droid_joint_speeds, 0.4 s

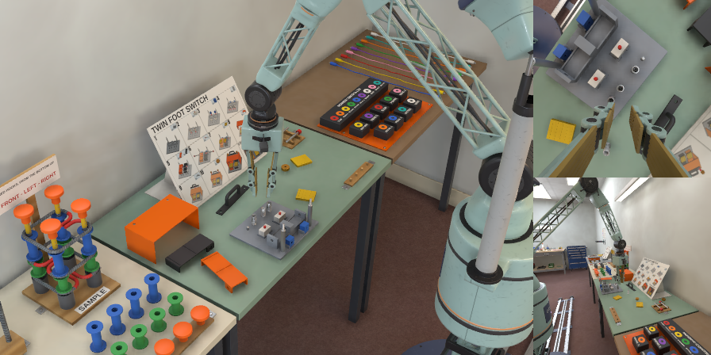R joints -13 40 115 1 25 -108, 707 154 88, 0 1 -100, 87 50 1, 30. Torso joints 154. Base. Camera -326 1623 1443, 46 -66 -59, -82 -57 1

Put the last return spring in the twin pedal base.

[0.26, 0.04, -0.07, 0.00, 0.03, -0.26, 0.83, 0.000, 0.000, 0.000, 0.000]
